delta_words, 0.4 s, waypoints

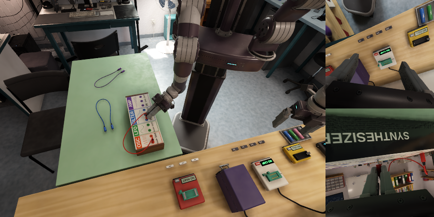R -51 670 464, -71 41 -57, 63 0 -78, 10. L 516 501 305, 0 100 0, 95 0 -32, 94. Base. Camera 765, 3 79 61, 100 -4 0

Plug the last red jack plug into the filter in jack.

R down 11 tipaway 0 close 10 L right 0 tipaway 0 B500500500
